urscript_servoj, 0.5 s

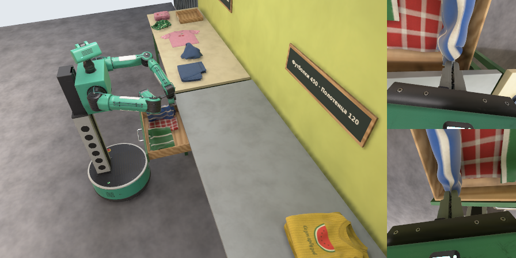R joints 89 24 -114 123 -108 54 -77, 398 4 847, -1 29 -96, -1 -96 -29, 3. L joints 88 6 -109 78 86 -87 -106, 599 6 846, 1 30 -96, 0 96 30, 2. Torso joints 632. Base. Camera 435 -1908 2297, 13 73 -68, 97 -23 -6
servoj([1.5565, 0.4273, -1.9901, 2.1430, -1.8901, 0.9363, -1.3390]) # right
rq_move(249) # right
servoj([1.5274, 0.1048, -1.8981, 1.3693, 1.4945, -1.5205, -1.8527]) # left
rq_move(249) # left
set_torso([0.632])
set_base([0.000, 0.000, 0.0000])

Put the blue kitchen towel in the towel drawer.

servoj([1.5242, 0.5583, -2.0558, 2.1755, -1.9616, 0.8425, -1.4128]) # right
rq_move(254) # right
servoj([1.4845, -0.0360, -1.9309, 1.2110, 1.4978, -1.5325, -1.8599]) # left
rq_move(254) # left
set_torso([0.629])
